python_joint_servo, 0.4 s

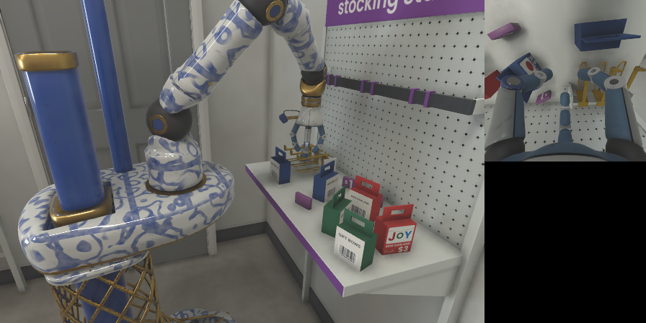R joints 43 39 58 109 -37 54 -19, 496 17 128, 0 5 -100, 63 77 4, 46, tips 0 -31 147, 27 15 147, -27 15 147. Torso joints 579. Base. Camera -79 -716 461, 39 84 -38, 90 -43 -2
arm.servo_j([0.748, 0.675, 1.007, 1.896, -0.651, 0.940, -0.330])
arm.gripper.move(0.046)
arm.move_thumb(0.000, -0.031, 0.147)
arm.move_index(0.027, 0.015, 0.147)
arm.move_middle(-0.027, 0.015, 0.147)
torso.move(0.579)
base.move(0.000, 0.000, 0.000)

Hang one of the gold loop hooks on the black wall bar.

arm.servo_j([0.622, 0.782, 1.003, 1.750, -0.767, 1.016, -0.564])
